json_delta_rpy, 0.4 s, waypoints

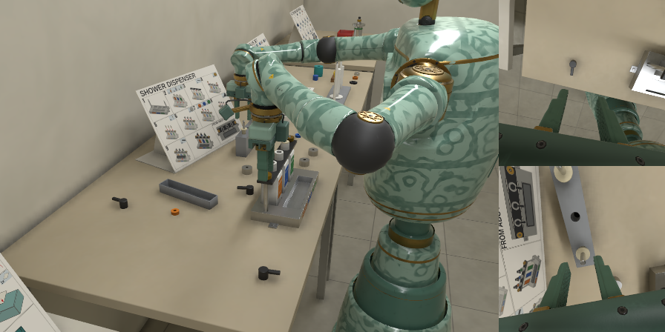R 598 -282 147, 1 1 -100, -100 1 -1, 34. L 350 338 270, 0 0 -100, 1 -100 0, 39. Base. Camera 124 1206 730, 26 -86 -45, -96 -29 0

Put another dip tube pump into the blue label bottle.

{"right": {"position": {"x": 0.5, "y": 0.1, "z": -30.4}}, "left": {"position": {"x": -0.2, "y": -0.1, "z": 0.1}}, "base": {"forward": -0.1, "left": -0.1, "turn_left": 0.0}}
